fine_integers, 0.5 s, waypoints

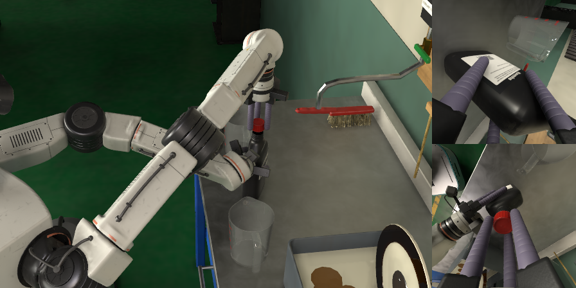R 790 -199 252, 0 0 -100, 76 65 0, 38. L 780 -189 103, 79 26 -56, 30 63 71, 78. Camera -372 -929 1233, 63 48 -61, 61 -79 1
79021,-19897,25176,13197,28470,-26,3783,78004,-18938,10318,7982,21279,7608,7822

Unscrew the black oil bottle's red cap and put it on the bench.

78761,-20512,25580,13461,28371,-30,3033,77952,-18857,10373,7993,21286,7618,11600
